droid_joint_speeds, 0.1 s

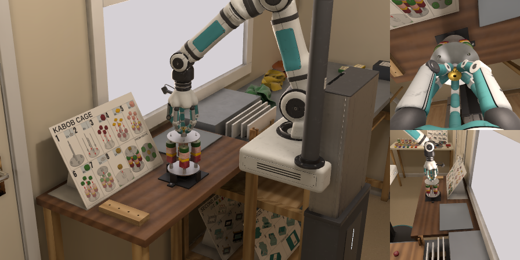R joints -11 9 124 0 46 168, 468 77 1059, 0 0 -100, -92 -38 0, 22, tips 0 -19 147, 18 -6 147, 11 15 146, -11 16 146, -19 -6 147. Torso joints 754. Base. Camera -640 1687 1918, 50 -76 -41, -84 -55 0

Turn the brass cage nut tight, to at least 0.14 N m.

[0.00, 0.00, 0.00, 0.00, 0.00, 0.00, 0.96, 0.000, 0.000, 0.000, 0.000, 0.000, 0.000, 0.000, 0.000, 0.000, 0.000, 0.000, 0.000, 0.000, 0.000, 0.000, 0.000, 0.000, 0.000, 0.00]
